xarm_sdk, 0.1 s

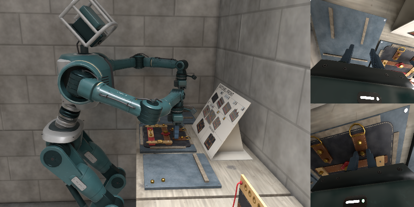R 477 -61 26, 1 0 -100, 0 -100 0, 23. L 548 279 129, 0 -1 -100, 0 -100 1, 48. Base. Camera 289 -1296 539, 6 96 -27, 100 -6 2
right.set_servo_cartesian([476.7, -61.1, 26.4, -179.8, -0.3, 0.3])
right.set_gripper_position(181)
left.set_servo_cartesian([548.4, 279.3, 128.9, 179.7, 0.0, -0.2])
left.set_gripper_position(373)
base.move(0.0, 0.0, 0.0)

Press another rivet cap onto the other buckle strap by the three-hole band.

right.set_servo_cartesian([476.1, -61.9, 41.4, -179.8, -0.3, 0.3])
left.set_servo_cartesian([548.4, 279.3, 128.8, 179.7, 0.1, -0.1])
